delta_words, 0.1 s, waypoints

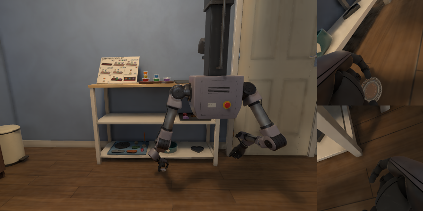R 584 713 1295, -80 58 -17, 35 66 66, 33, tips 15 13 111, 24 80 112, 5 44 74, -11 40 66, -27 37 60. L 24 871 1357, 0 100 0, -69 0 -72, 26, tips 15 -19 109, 23 -75 110, 5 -45 62, -12 -42 56, -28 -40 51. Base. Camera 913, 0 20 98, 100 2 0

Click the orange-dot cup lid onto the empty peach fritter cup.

R up 26 tipaway 0 open 1t500500500i500499500m500500500r500500500l500500500 L up 26 tipaway 0 close 15t503486496i499513496m500500500r500501501l500500500 B500500500
